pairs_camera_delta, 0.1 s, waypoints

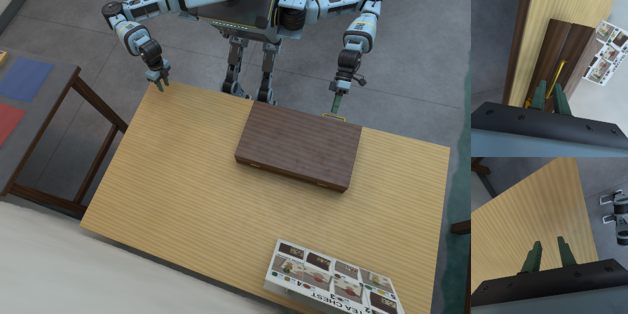R -337 -332 1385, 5 51 86, 50 -76 42, 32. L 417 -198 1246, -19 94 27, -15 24 -96, 16. Base. Camera 1222, -11 -35 -93

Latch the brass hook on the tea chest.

L: position x=-8 y=-5 z=+3 rotation rx=+6.9 ry=-7.7 rz=-4.3 grip=+3 | base forward=+0 left=+0 turn_left=+0.0
